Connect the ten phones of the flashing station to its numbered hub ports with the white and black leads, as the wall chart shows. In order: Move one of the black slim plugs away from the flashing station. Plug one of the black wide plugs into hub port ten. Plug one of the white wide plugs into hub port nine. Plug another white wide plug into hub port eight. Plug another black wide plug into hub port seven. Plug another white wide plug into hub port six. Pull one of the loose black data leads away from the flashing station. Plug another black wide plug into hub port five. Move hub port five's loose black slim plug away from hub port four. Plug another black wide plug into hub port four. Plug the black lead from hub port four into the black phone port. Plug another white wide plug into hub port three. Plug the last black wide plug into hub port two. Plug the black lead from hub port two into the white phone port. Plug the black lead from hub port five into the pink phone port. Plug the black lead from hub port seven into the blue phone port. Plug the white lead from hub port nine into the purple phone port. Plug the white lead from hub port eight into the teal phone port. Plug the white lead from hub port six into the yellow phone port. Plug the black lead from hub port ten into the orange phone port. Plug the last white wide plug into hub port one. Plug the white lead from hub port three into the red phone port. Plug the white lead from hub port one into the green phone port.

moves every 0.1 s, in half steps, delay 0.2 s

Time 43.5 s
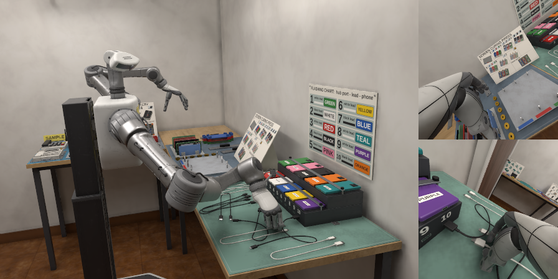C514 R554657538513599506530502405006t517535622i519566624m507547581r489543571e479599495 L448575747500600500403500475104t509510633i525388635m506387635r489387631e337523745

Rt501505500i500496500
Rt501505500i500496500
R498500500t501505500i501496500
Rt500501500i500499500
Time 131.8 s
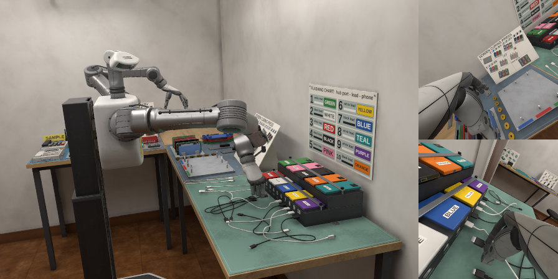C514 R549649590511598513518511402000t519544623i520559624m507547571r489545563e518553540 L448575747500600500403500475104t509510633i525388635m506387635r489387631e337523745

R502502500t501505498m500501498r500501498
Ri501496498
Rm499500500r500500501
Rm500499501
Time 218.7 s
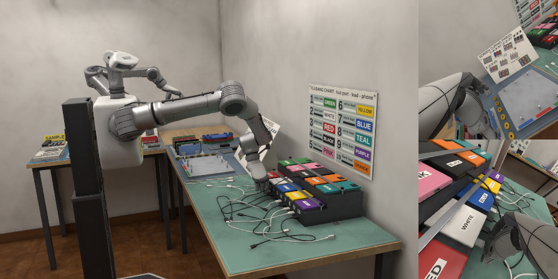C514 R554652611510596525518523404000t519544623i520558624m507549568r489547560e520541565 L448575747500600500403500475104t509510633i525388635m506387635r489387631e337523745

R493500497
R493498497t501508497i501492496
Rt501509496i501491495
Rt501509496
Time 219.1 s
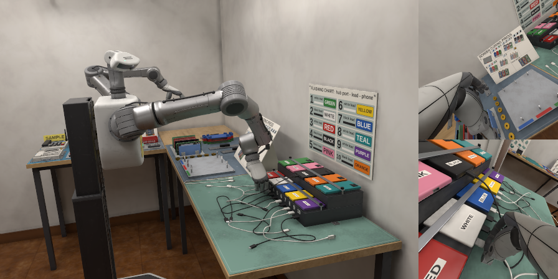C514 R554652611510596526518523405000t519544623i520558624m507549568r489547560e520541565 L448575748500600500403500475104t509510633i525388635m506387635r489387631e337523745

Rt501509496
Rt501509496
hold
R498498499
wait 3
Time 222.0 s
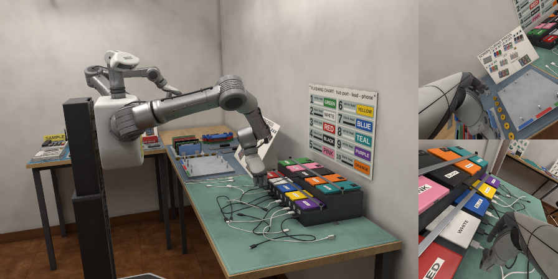C514 R552643610511596525517523404006t517535622i518567624m507547580r489543571e519535562 L448575747500600500403500475104t509510633i525388635m506387635r489387631e337523745

R431472442490574502500e492480485
R422496432489588505500e498500484
R420500431487592507500e499508469
R421502428488594509500e497512453
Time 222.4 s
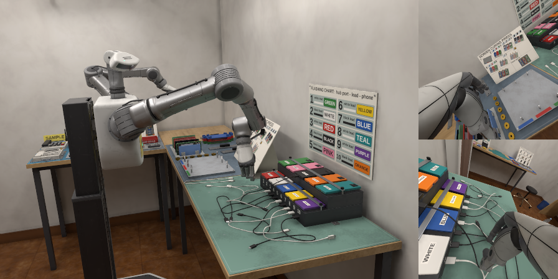C514 R540632600519597514476519405006t517535622i518567624m507547580r489543571e516526557 L448575747500600500403500475104t509510633i525388635m506387635r489387631e337523745

R421502428490592511500
R422506424493592512500e488534406
R422512424495590514500e479542388
R433534427496572511500e479544402
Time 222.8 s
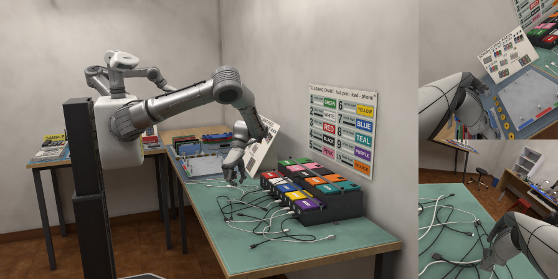C514 R523632585517598494420510440006t517535622i518567624m507547580r489543571e514527547 L448575747500600500403500475104t509510633i525388635m506387635r489387631e337523745

R448558438498544509500e486548431
R465562455499522504500e493558454
R479546474500508502500e495544468
R490526486
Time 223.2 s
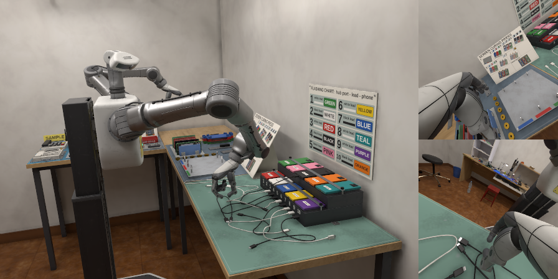C514 R511639572506599487402504479006t517535622i518567624m507547580r489543571e511536527 L448575747500600500403500475104t509510633i525388635m506387635r489387631e337523745

hold
hold
hold
hold
R501512487501504494500
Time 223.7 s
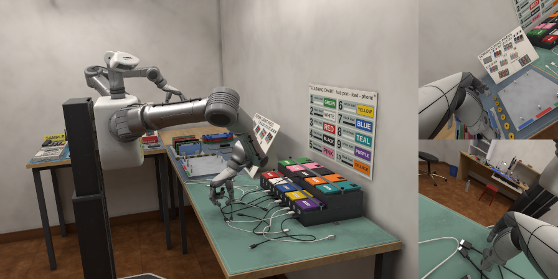C514 R508646568505599487402503483006t517535622i518567624m507547580r489543571e510542523 L448575747500600500403500475104t509510633i525388635m506387635r489387631e337523745

R503526477502508489500
R504540472503510487500
R504548474501510487500
R500540484
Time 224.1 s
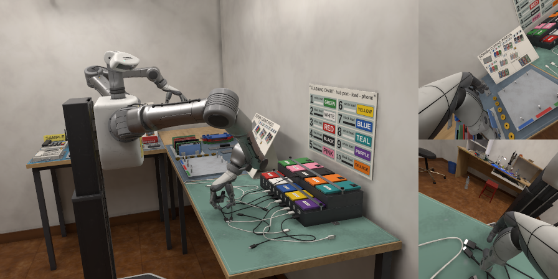C514 R509650565510599487401508487006t517535622i518567624m507547580r489543571e509543521 L448575747500600500403500475104t509510633i525388635m506387635r489387631e337523745

R499522494501502498500
R498508499
hold
Rt500498501
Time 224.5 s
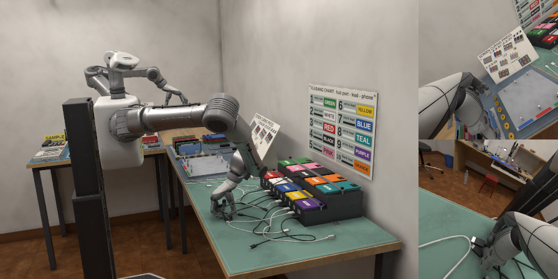C514 R510657562514598487401512490005t517536621i518567624m507547580r489543571e508546519 L448575747500600500403500475104t509510633i525388635m506387635r489387631e337523745

Rt500498502
hold
Rt499497502
Rt500500501i500499501
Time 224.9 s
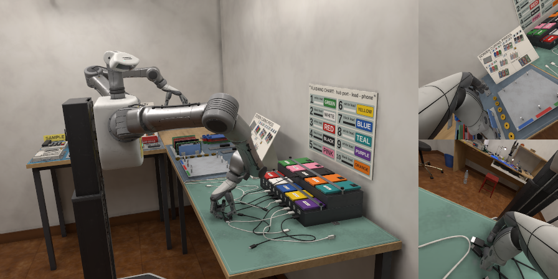C514 R509657563514598487401513490005t517536621i518567623m507547580r489543571e508546519 L448575747500600500403500475104t509510633i525388635m506387635r489387631e337523745

Rt501505500i500496501
R501500498t501506500
R501500498t501506500i500496501
Rt501506499i500496500
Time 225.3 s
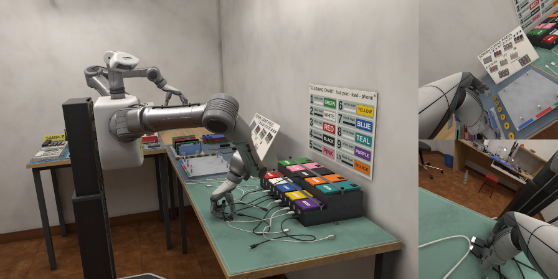C514 R509657562513598487401512490003t517537623i519564623m507547580r489543571e508547519 L448575747500600500403500475104t509510633i525388635m506387635r489387631e337523745

Rt501506499i500496500
R498498499i501495500
R489494498t500501500i500500501
R478488501t500504499i500497499m500500499r500500499
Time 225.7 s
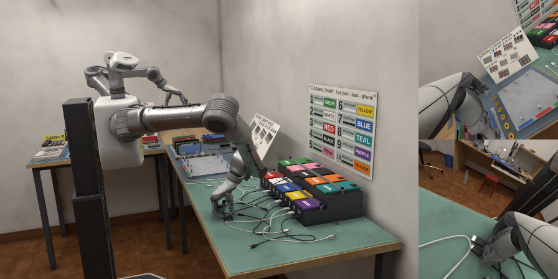C514 R510657562513598487401512490000t518543622i519560624m507547580r489543571e508547519 L448575747500600500403500475104t509510633i525388635m506387635r489387631e337523745

R464488502t501506498i501495497m500500497r500500497
R454486507500496500500t501507498i501494497m500500496
R460466522500486500500i501493497r500500497
R475446543500472500500t501508497m500500497r500500497
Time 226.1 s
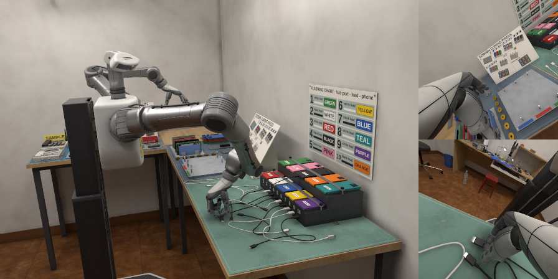C514 R504655563514598488401513490000t519545622i519559624m507547578r489543569e507545518 L448575747500600500403500475104t509510633i525388635m506387635r489387631e337523745

R496450571500452500500t501508496i502492496m500500497r500500497e535470578
R513464591499436502500t501509496i502492496m500500497r500500497e548478616
R525478607499426502500t501509496m500500497r500501497
R533490611498420500500
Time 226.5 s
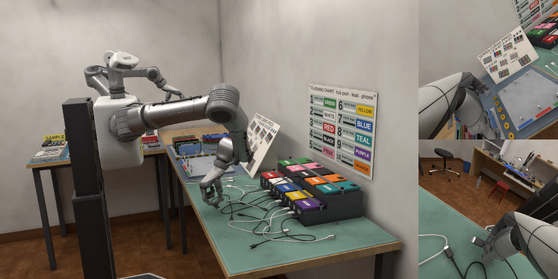C514 R501646575517598492408513463000t519545623i520559624m507547574r489543566e511540525 L448575747500600500403500475104t509510633i525388635m506387635r489387631e337523745

R545496604500418500500t501509497m500500497r500501497
R560498595500418500500
R580502576500418500500t501509496m500500497r500501498e505494591
R597506561501418498500e500492570
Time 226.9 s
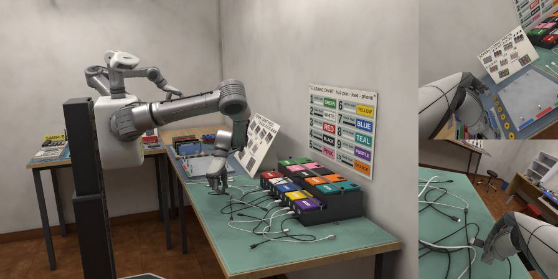C514 R510644598517599502445511418000t519545623i520559624m507547571r489545562e519539554 L448575748500600500403500475104t509510633i525388635m506387635r489387631e337523745

R603510554501422498500t501509496i501491496m500501498r500502499
R602514548501432498500
R593520537501454496500
R580526524501476496500
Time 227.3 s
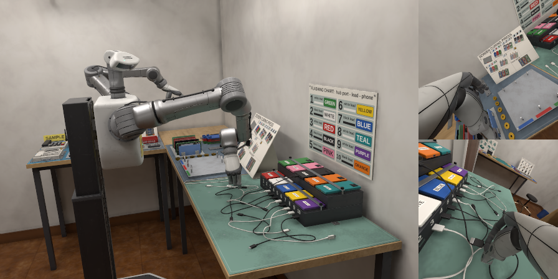C514 R530646613512599511500511401000t519545623i520559624m507548568r489546560e520538570 L448575747500600500403500475104t509510633i525388635m506387635r489387631e337523745

R559526513501490498500
R538520505
R520510499
hold
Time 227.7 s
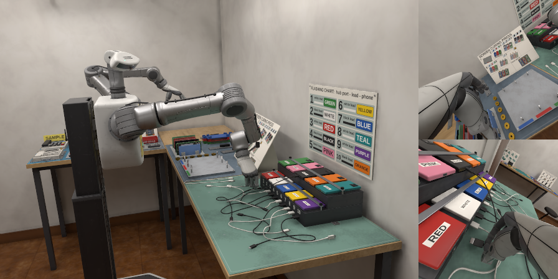C514 R545651619510599513517511402000t519545623i520559625m507548568r489547560e520544575 L448575747500600500403500475104t509510633i525388635m506387635r489387631e337523745

hold
hold
hold
hold
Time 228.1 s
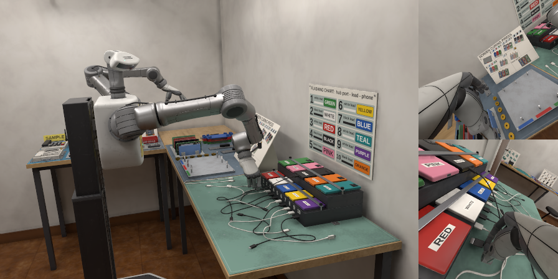C514 R547652619511598513517511402000t519545623i520559625m507548568r489547560e520545576 L448575747500600500403500475104t509510633i525388635m506387635r489387631e337523745

hold
R499498496508502500500
R499498494518504500500
R498498492525506502500
R496498493527508502500
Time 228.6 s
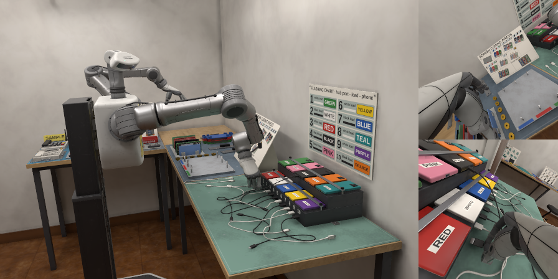C514 R547652619511598517516515402000t519545623i520559625m507548568r489547560e520545574 L448575748500600500403500475104t509510633i525388635m506387635r489387631e337523745

R496500493525508502500
R497500495521506501500
R499498496513504501500
R500498498506502501500
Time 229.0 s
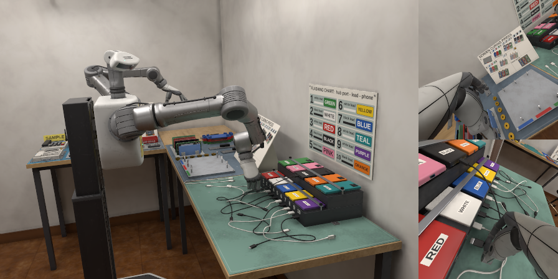C514 R547652619512593534510533406000t519545623i520559625m507548568r489547560e521545563 L448575747500600500403500475104t509510633i525388635m506387635r489387631e337523745

hold
hold
hold
R502500500501500494500
R506500501504500489500
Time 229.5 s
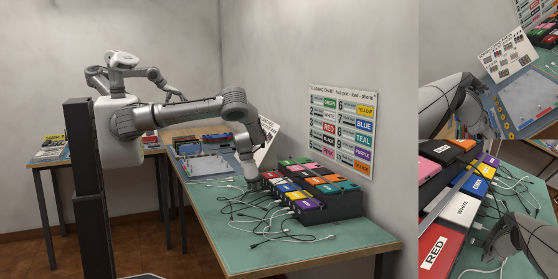C514 R547652619512592538509537407000t519545623i520559625m507548568r489547560e521545559 L448575747500600500403500475104t509510633i525388635m506387635r489387631e337523745

R507500503
R506498501501500498500
R506498499
R506498499
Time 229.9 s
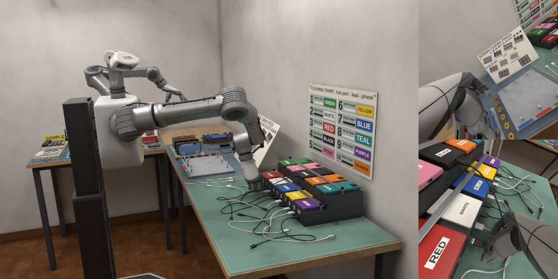C514 R548652619516591539511538408000t519545623i520559625m507548568r489547560e521545560 L448575747500600500403500475104t509510633i525388635m506387635r489387631e337523745

R508498500
R508498500
hold
hold
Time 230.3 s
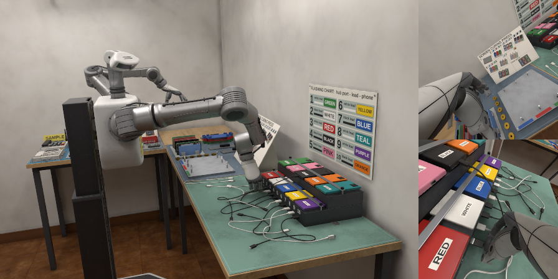C514 R549652620516591539511538408000t519545623i520559625m507548568r489547560e521545560 L448575747500600500403500475104t509510633i525388635m506387635r489387631e337523745

R504500499
hold
hold
R508498500498500499500
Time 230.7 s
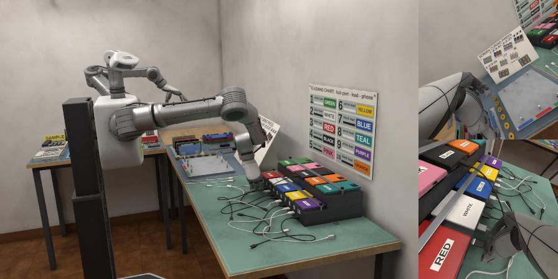C514 R550652620516591539511538408000t519545623i520559625m507548568r489547560e521545560 L448575747500600500403500475104t509510633i525388635m506387635r489387631e337523745

R513498503
R517498504495500497500
R517498504493500496500
R515498505493500496500e500498527
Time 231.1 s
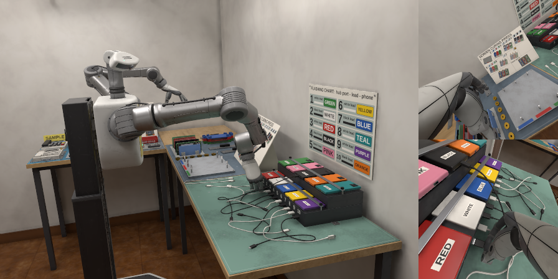C514 R550652620517591538511536408000t519545623i520559625m507548568r489547560e521546561 L448575747500600500403500475104t509510633i525388635m506387635r489387631e337523745

R509498502493500497500e500496525
R504498501495500497500
R500498498498500499500
R497500497
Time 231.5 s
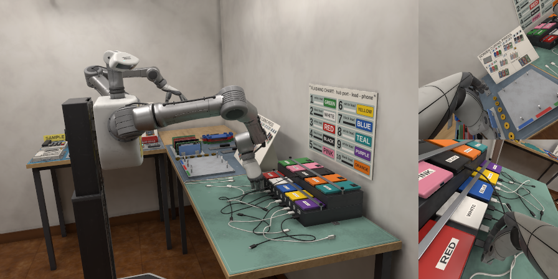C514 R551652620518593533512531406000t519545623i520559625m507548568r489547560e521545565 L448575747500600500403500475104t509510633i525388635m506387635r489387631e337523745

R493500496
hold
Rt501509496
Rt501509496i501490495
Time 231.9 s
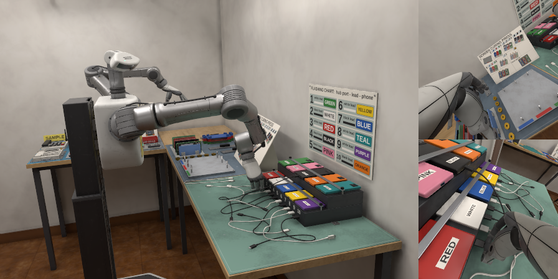C514 R551652620519593532512530405000t519545623i520559625m507548568r489547560e521544566 L448575748500600500403500475104t509510633i525388635m506387635r489387631e337523745

Rt501509496
Rt501509496
Rt501510496
R498498499
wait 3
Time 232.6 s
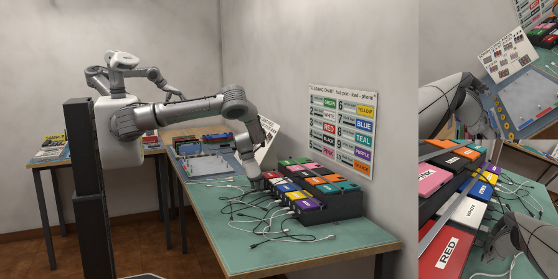C514 R551652620519593532512530405000t519545623i520559625m507548568r489547560e521544566 L448575747500600500403500475104t509510633i525388635m506387635r489387631e337523744

R500498498
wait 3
Rt501510496
Rt501508496i501492495m500500501r500499501
Rt500500498i500499497m500499506r500498505
Rt499492499i499506498m500499510r500497508
Rt498490500i499508499m500499507r500499506
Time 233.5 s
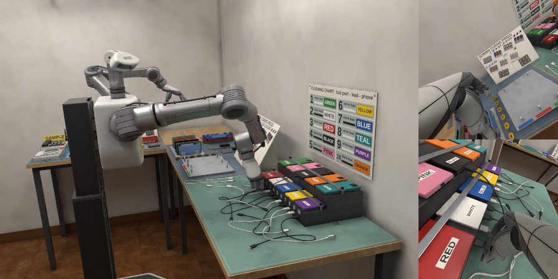C514 R551652620519593532512530405000t519545623i520559625m507548568r489547560e521544566 L448575747500600500403500475104t509510633i525388635m506387635r489387631e337523745

Rt498490500i499508500r500499506
Rt499495500i499504501m499500502
Rm499500502r500499503
Rm500500502
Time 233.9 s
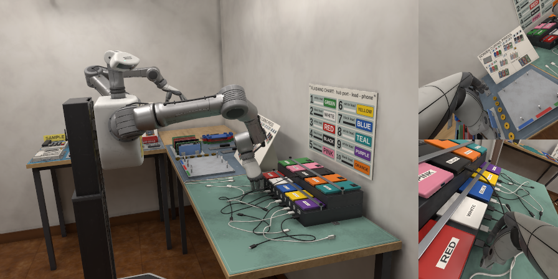C514 R551652620519593532512530405002t518537622i519565623m507547576r489544568e521544566 L448575747500600500403500475104t509510633i525388635m506387635r489387631e337523745

Rm500500502
Ri500501500
R495494497m500501502
R493486496
R490462494
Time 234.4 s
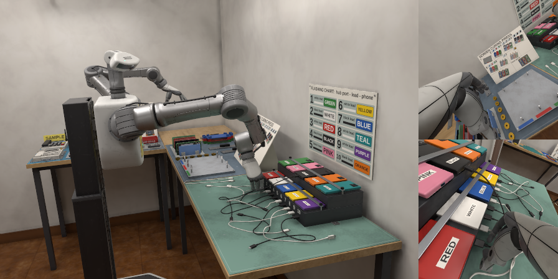C514 R551652620519593532512530405006t517534622i518567624m507546579r489543571e521544566 L448575747500600500403500475104t509510633i525388635m506387635r489387631e337523745

R486432495
R475418483496516501500i500499500
R463420466494538501500
R455444447491564504500
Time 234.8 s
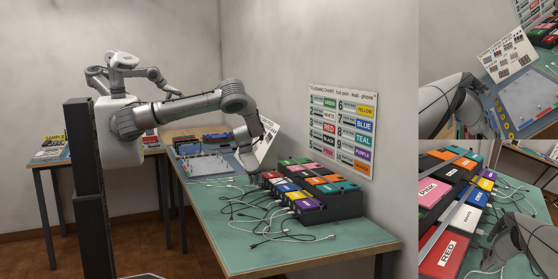C514 R549642619519593532511530405007t517534622i518568624m507547580r489543571e520538563 L448575747500600500403500475104t509510633i525388635m506387635r489387631e337523745

R451476432488584509500e497492486
R449496422488596511500
R448500420489598513500
R450500417492600516500
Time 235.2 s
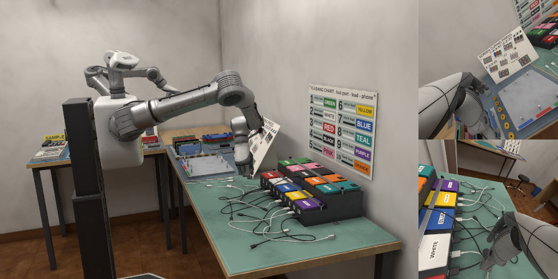C514 R539632607527595513462523411007t517534622i518567624m507547580r489543571e518531559 L448575747500600500403500475104t509510633i525388635m506387635r489387631e337523745

R450500417494600518500
R449502415496598517500
R451506413500598518500e469520388
R454528418503582514500
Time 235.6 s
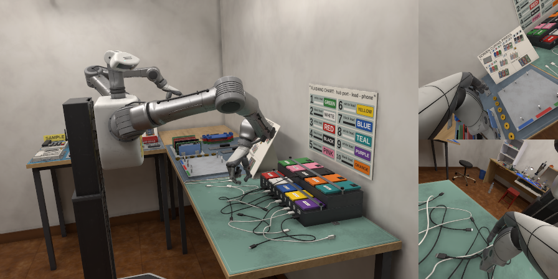C514 R528632589517598489409512460007t517534622i518567624m507547580r489543571e516535545 L448575747500600500403500475104t509510633i525388635m506387635r489387631e337523745

R458558426502556510500
R466566442501532506500
R480552466
R490528484
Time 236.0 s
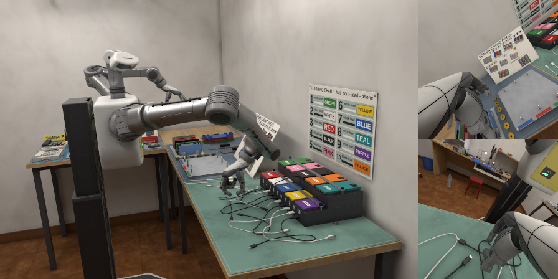C514 R519639574503599485400504508007t517534622i518567624m507547580r489543571e510541523 L448575747500600500403500475104t509510633i525388635m506387635r489387631e337523745

R495510495
hold
hold
hold
